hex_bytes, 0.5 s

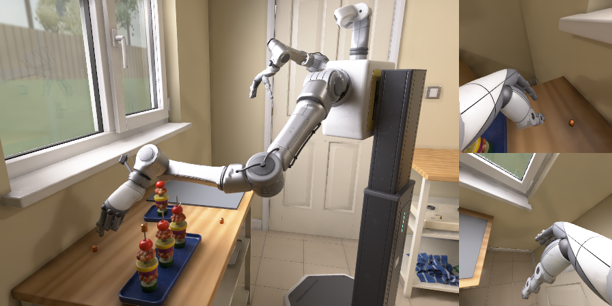R 164 107 1566, 0 100 0, -73 0 69, 104, tips 9 -10 133, 25 112 135, 7 113 135, -11 113 131. L -355 423 768, -40 91 10, 24 0 97, 20, tips 14 -25 134, 16 -76 136, 7 -47 80, -11 -44 71. Base. Camera 536, 0 26 97, 100 1 0

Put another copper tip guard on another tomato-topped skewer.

7FF80580280080080000080080080080080080080080080080080080097F963B1B847815766CE8800800800800800800800800800800800800800800800
